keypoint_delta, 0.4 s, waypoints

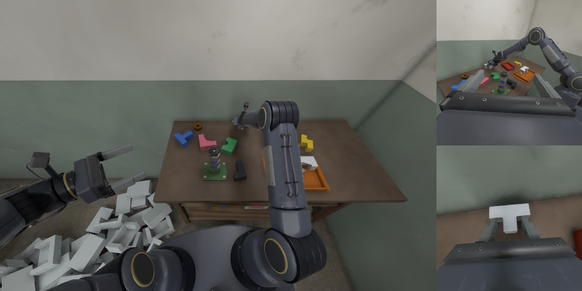R 142 657 721, 4 72 69, 100 0 -6, 54. L -230 352 234, 80 13 59, 60 -10 -79, 110. Camera 699, 0 77 63, 100 0 0

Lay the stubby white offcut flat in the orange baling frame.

R501502500528499499470499503 L500500500500500500500500500
